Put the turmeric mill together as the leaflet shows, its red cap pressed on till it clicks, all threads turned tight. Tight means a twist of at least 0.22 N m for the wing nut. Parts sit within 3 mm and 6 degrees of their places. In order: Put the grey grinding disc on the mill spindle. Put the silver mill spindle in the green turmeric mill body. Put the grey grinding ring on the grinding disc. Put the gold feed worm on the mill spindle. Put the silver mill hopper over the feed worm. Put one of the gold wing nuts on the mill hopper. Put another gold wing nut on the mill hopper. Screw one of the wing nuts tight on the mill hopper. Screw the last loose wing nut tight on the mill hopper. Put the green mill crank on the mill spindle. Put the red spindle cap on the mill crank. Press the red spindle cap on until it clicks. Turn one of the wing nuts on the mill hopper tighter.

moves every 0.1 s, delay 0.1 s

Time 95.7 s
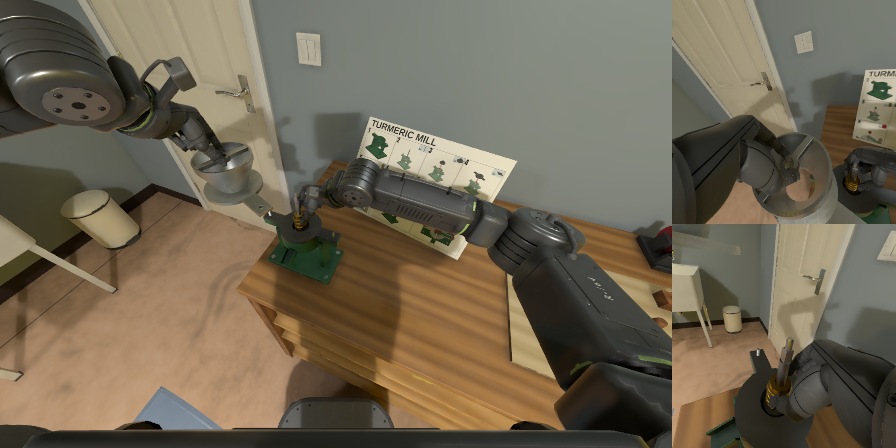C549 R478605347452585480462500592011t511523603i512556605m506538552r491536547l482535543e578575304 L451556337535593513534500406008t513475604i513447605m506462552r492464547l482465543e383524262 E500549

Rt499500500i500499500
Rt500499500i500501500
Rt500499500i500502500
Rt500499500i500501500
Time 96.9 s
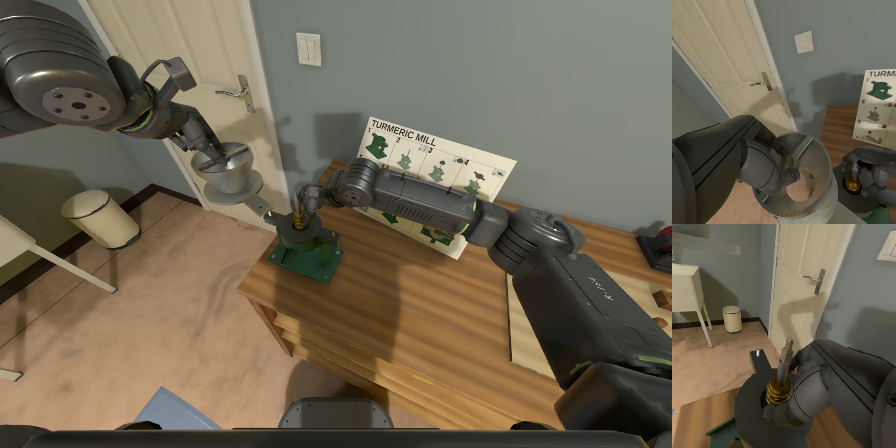C549 R478605348452585480462500592028t512511604i512567605m506537561r492535552l481533547e578575304 L451556337535593513534500406008t513475604i513447605m506462552r492464547l482465543e383524262 E500549

hold
R502496499t500501500r500500502l500500501
R506489501l500500501
R512480503500501500500l500500501 L507501500500498500500
R518472504l500500501 L517505504500493500500
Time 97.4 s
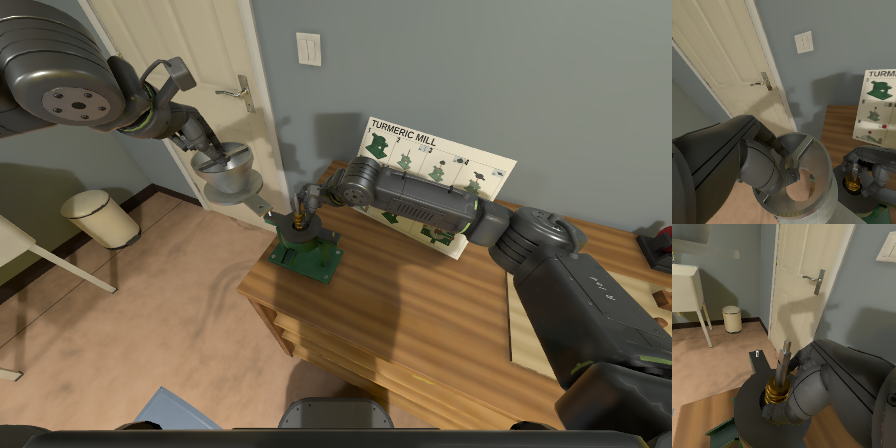C549 R479604348452585480462500592027t512512605i512567605m506537562r492534555l482533548e578575304 L451556337535593513534500406008t513475604i513447605m506462552r492464547l482465543e383523262 E500549

R527470501500504501500 L530509508501488501500
R538472497500508502500r500499500 L541513513501484501500
R547475492500513503500l501500501e539489483 L548515514501482501500e554468544
R553477488500516503500 L548516514501482500500e563467540
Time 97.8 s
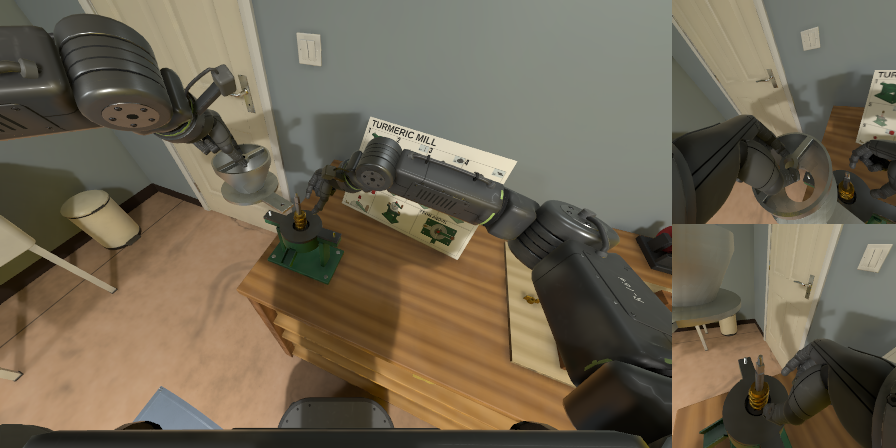C549 R488594349450585483466499594027t512512605i512567605m506537562r492534555l482533549e586570302 L460560341532593517546501411008t513475604i513447605m506462552r492464547l482465543e391517271 E500549

R555478486500517503500 L541513511501484500500e561471532
R556479486499517503500 L532510508501487500500e553477522
R555479486499518504500 L520506505501491500500e539485514
R555480486499518504500 L509503502e522493508
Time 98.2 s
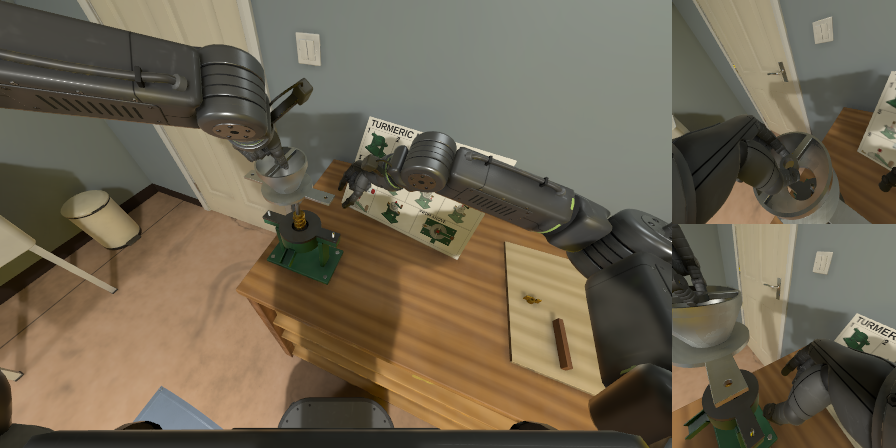C549 R507586346444583494486498599027t512512605i512567605m506537562r492533555l482533550e601566292 L474565346528593524563501422008t513475604i513447605m506462552r492464547l482465543e411506282 E500549

R555480485500518504500 L502500500
R554480485500518503500
R554480486500518503500
R554480487499517503500
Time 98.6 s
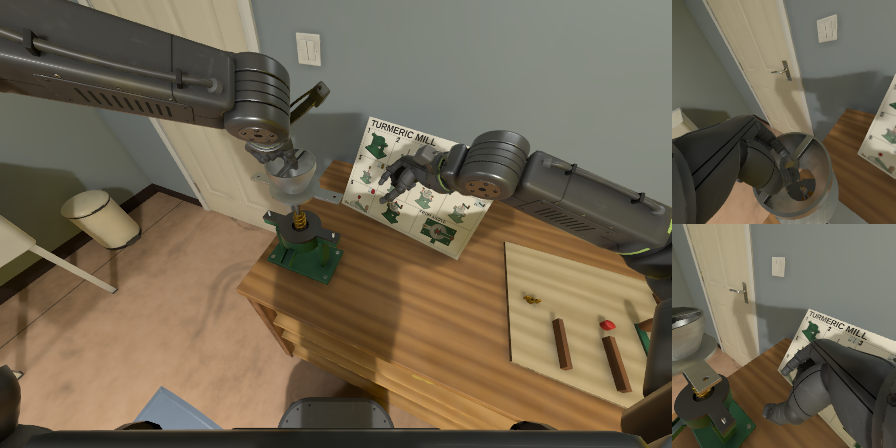C549 R527579342440580507509498600027t512512605i512567605m506537562r492533555l482533550e615562278 L477566347527593526566502425008t513475604i513447605m506462552r492464547l482465543e416504284 E500549

R551481488499516503500
R544483489500514503500
R531488491500511502500
R516493494
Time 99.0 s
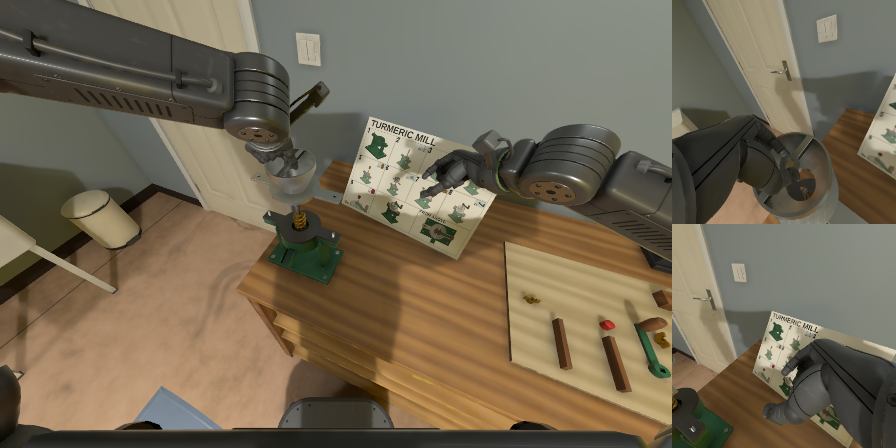C549 R545572338439577519529500596027t512512605i512567605m506537562r492533555l482533550e624557263 L477566347527593526566502425008t513475604i513447605m506462552r492464547l482465543e416504284 E500549

hold
hold
hold
hold
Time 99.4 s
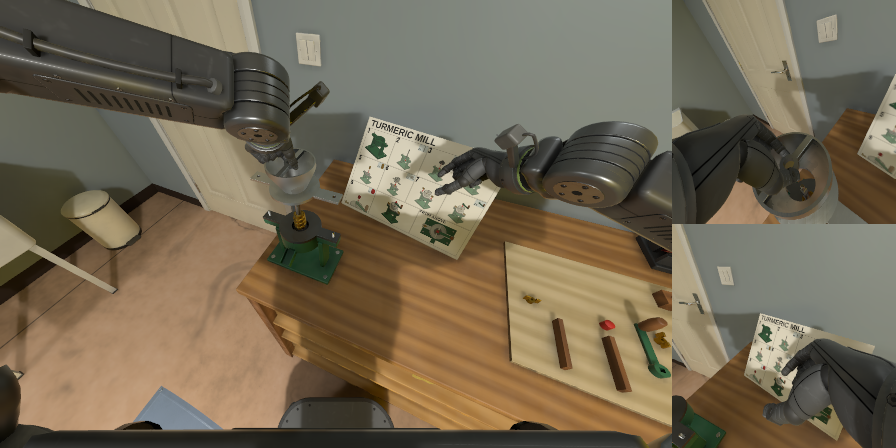C549 R550570337440577522534500594027t512512605i512567605m506537562r492533555l482533550e626556259 L477566347527593526566502425008t513475604i513447605m506462552r492464547l482465543e416504284 E500549

hold
hold
R498500499 L497499499
hold
hold
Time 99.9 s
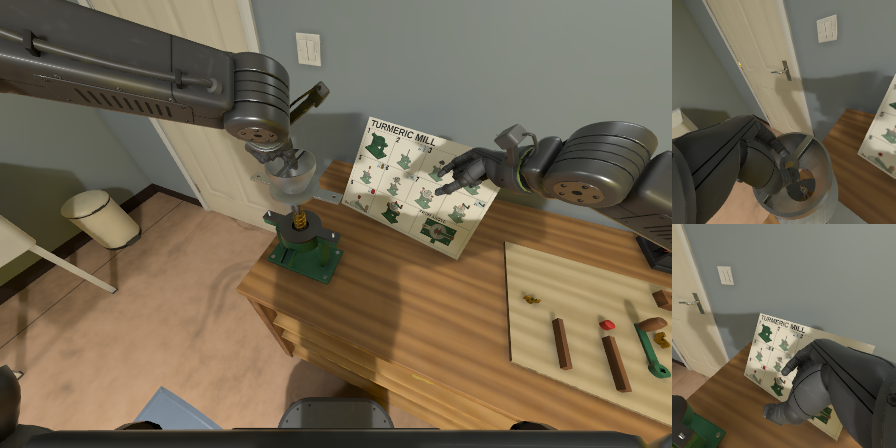C549 R549570337440577522534500594027t512512605i512567605m506537562r492533555l482533550e626556259 L477566347527593526566502425008t513475604i513447605m506462552r492464547l482465543e416504284 E500549

L498499498
hold
hold
L498508498
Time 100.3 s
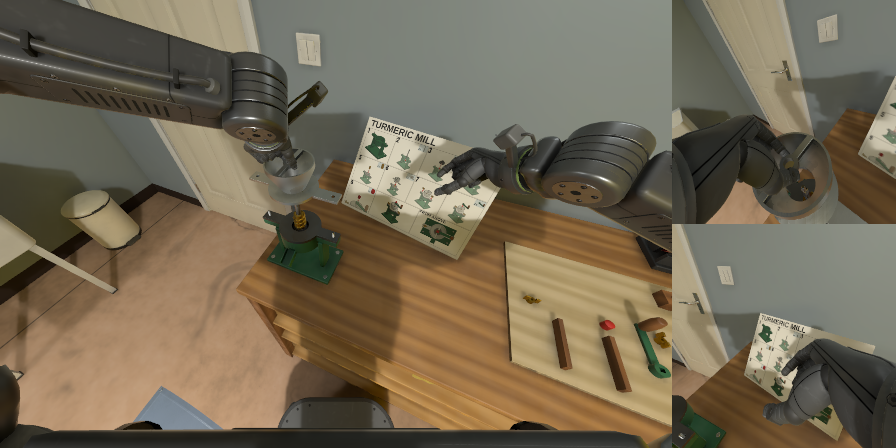C549 R549570337440577522534500594027t512512605i512567605m506537562r492533555l482533550e626556259 L477566347527593526566502425008t513475604i513447605m506462552r492464547l482465543e415504283 E500549

L498519498
L498530498
L499536499e506514515
L499537498500501500500e507515516
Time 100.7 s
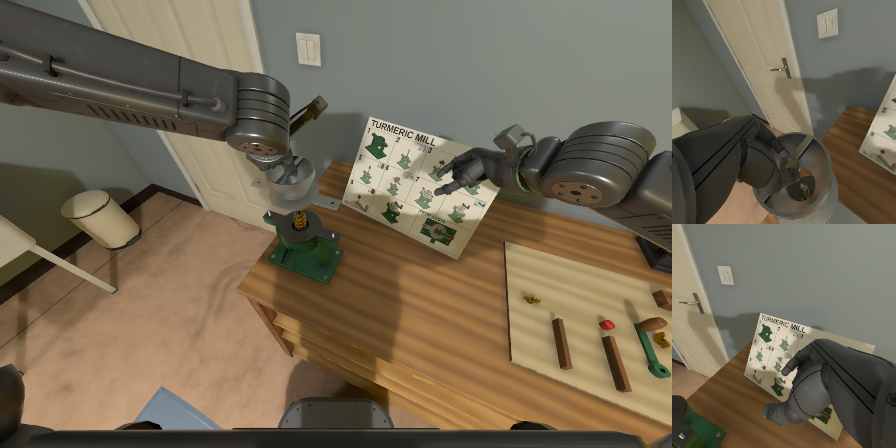C549 R549570337440577522534500594027t512512605i512567605m506537562r492533555l482533550e626556259 L476572347527593526566502425008t513475604i513447605m506462552r492464547l482465543e416506286 E500549

L499535498e506515515
L498527498
L499520498
L499511498
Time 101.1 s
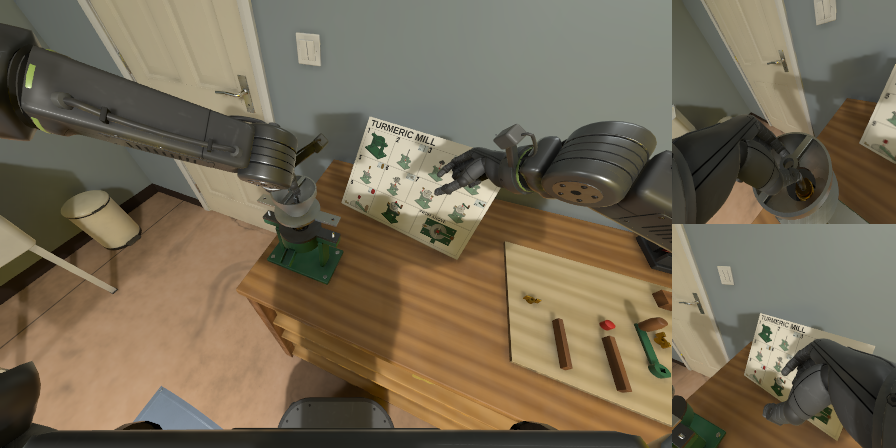C549 R549570337440577522534500594027t512512605i512567605m506537562r492533555l482533550e626556259 L476584347527593525565502424008t513475604i513447605m506462552r492464547l482465543e417511290 E500549

hold
hold
Lt505462478i509539475
hold
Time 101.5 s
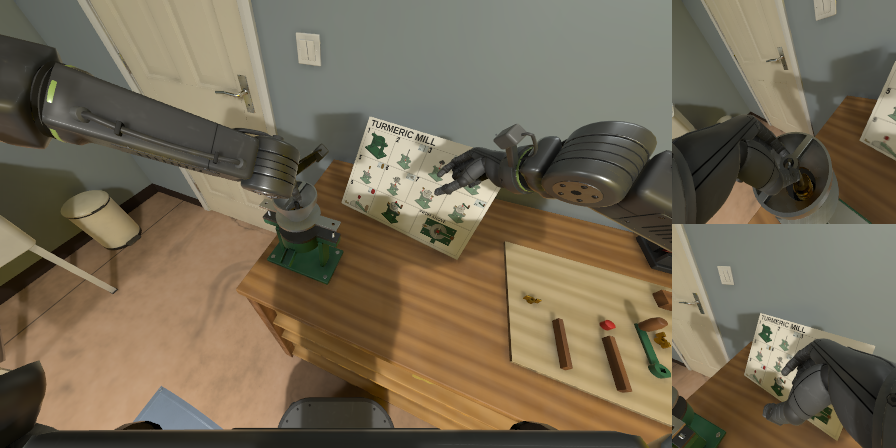C549 R549570337440577522534500594027t512512605i512567605m506537562r492533555l482533550e626556259 L476587347527593525565502424008t513475604i513447605m506462552r492464547l482465543e418512292 E500549

hold
L499500499
hold
L499502499
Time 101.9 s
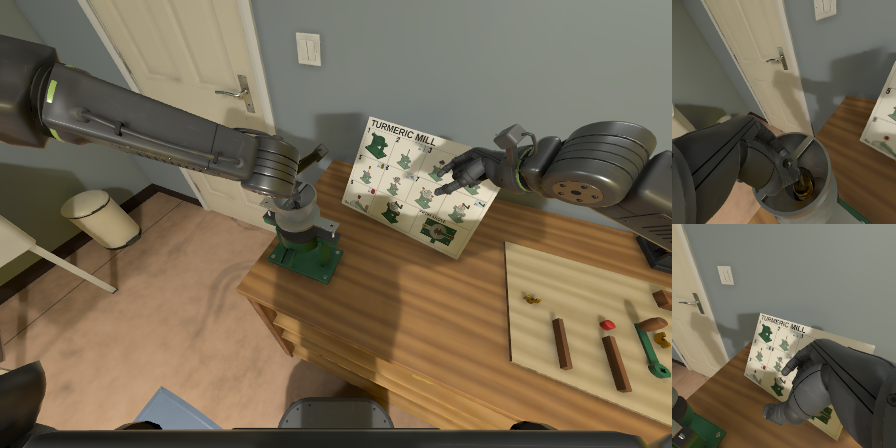C549 R549570337440577522534500594027t512512605i512567605m506537562r492533555l482533550e626556259 L476587347527593525565502424007t512474604i513447605m506462552r492464547l482465543e418512292 E500549

L499504499
L499506499
L498506498
L498505498
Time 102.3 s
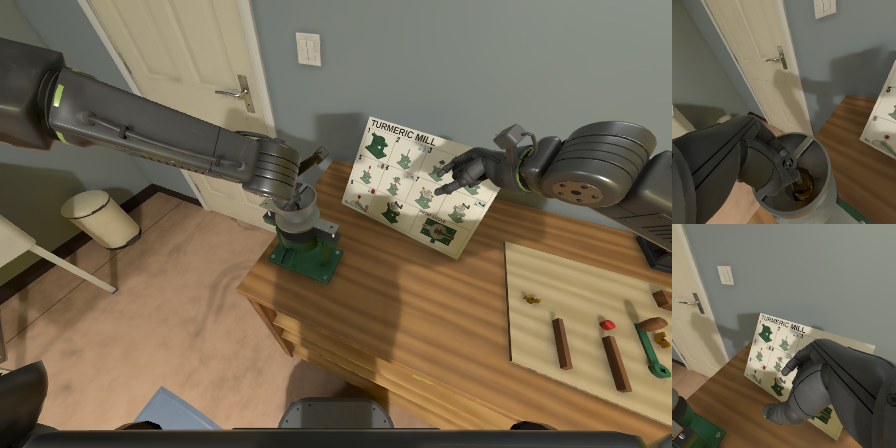C549 R549570337440577521534500594027t512512605i512567605m506537562r492533555l482533550e626556259 L477589347527593525565502424007t512474604i513446605m506462552r492464547l482465543e418513292 E500549

L499505498500500500500
L499506499
L499506499
L498506498
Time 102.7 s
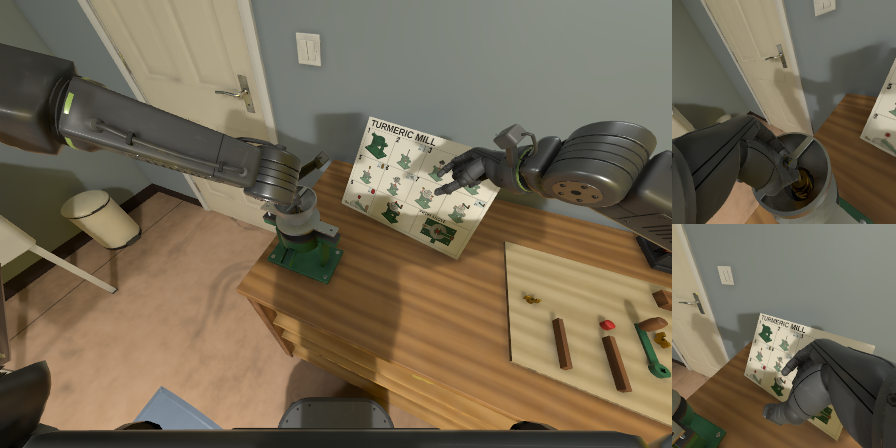C549 R549570337440577522534500594027t512512605i512567605m506537562r492533555l482533550e626556259 L476591347527593525565502424007t512474604i513446605m506462552r492464547l482465543e418514293 E500549

L498507498t507464479i509541474
L498507499
L499505498
L498507498e505503504
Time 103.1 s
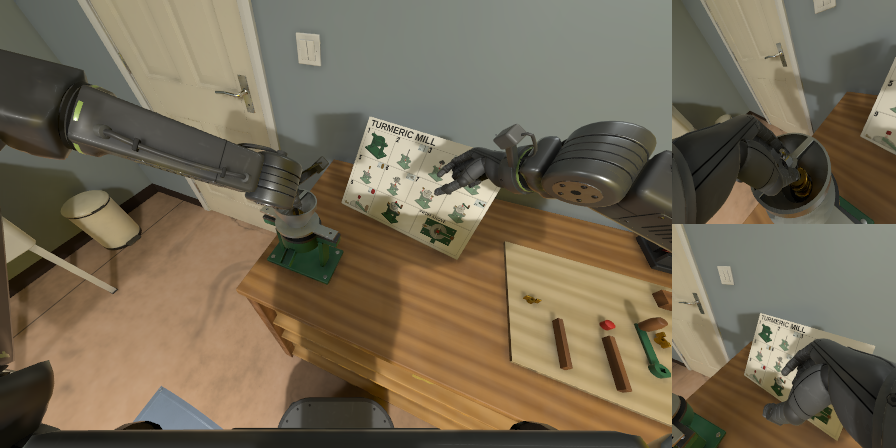C549 R549570337440577522534500594027t512512605i512567605m506537562r492533555l482533550e626556259 L476593347527593525565502424007t513474603i513446606m506462552r492464547l482465543e418516294 E500549

L499499499e502502502
hold
hold
hold
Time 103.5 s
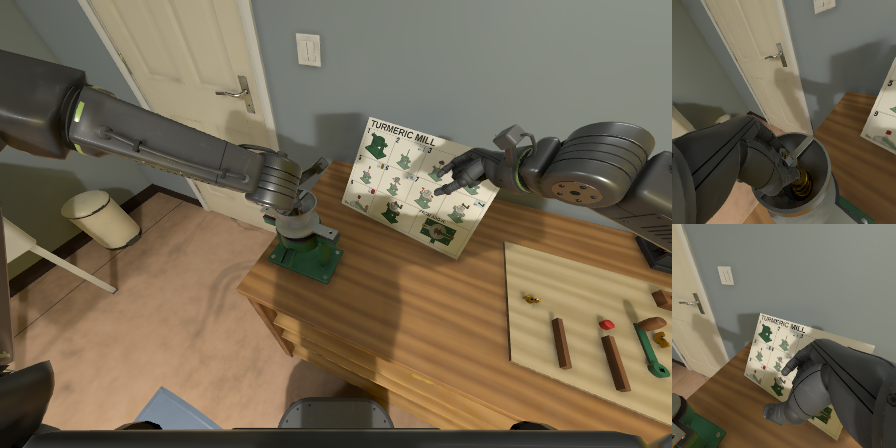C549 R549570338440577522534500594027t512512605i512567605m506537562r492533555l482533550e626556260 L476593347527593525565502424007t513473603i513445606m506462552r492464547l482465543e418516294 E500549

hold
L499500498
L499500498
L498498496503498498500
